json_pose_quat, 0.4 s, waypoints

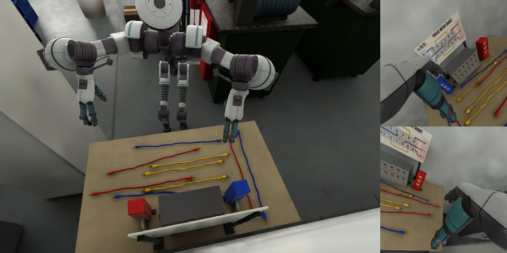R 699 -206 404, 1 1 -100, 100 0 1, 119, tips 21 -14 152, 30 130 154, 6 130 155. L 729 380 422, 1 1 -100, -100 0 -1, 119, tips 22 14 152, 30 -130 154, 6 -130 154. Base. Camera 1186 246 1069, -56 -3 -83, -10 99 3
{"right": {"position": [0.699, -0.206, 0.404], "rotation": [0.001, 0.707, 0.707, 0.006], "gripper": 0.119, "thumb": [0.021, -0.014, 0.152], "index": [0.030, 0.130, 0.154], "middle": [0.006, 0.130, 0.155]}, "left": {"position": [0.729, 0.380, 0.422], "rotation": [0.005, -0.707, 0.707, -0.001], "gripper": 0.119, "thumb": [0.022, 0.014, 0.152], "index": [0.030, -0.130, 0.154], "middle": [0.006, -0.130, 0.154]}, "base": [0.000, 0.000, 0.000]}

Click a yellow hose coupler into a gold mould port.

{"right": {"position": [0.707, -0.202, 0.400], "rotation": [0.000, 0.707, 0.707, 0.000]}, "left": {"position": [0.737, 0.384, 0.416], "rotation": [0.000, -0.707, 0.707, 0.000]}, "base": [0.087, 0.021, 0.189]}
